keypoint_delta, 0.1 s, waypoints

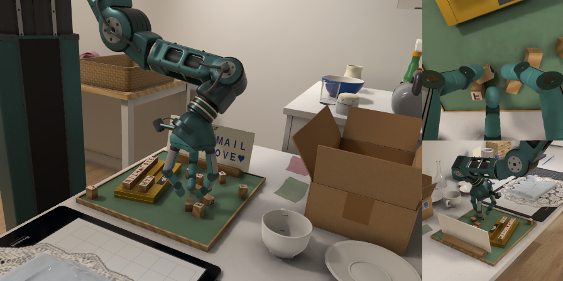R -16 351 655, 0 100 -7, 88 3 47, 25, tips 0 -21 152, 18 10 153, -18 10 152. Base. Camera 399, 3 35 94, 100 -8 0

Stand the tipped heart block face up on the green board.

R501517499503501504493501499t500502499i496498498m503498499 B500500500
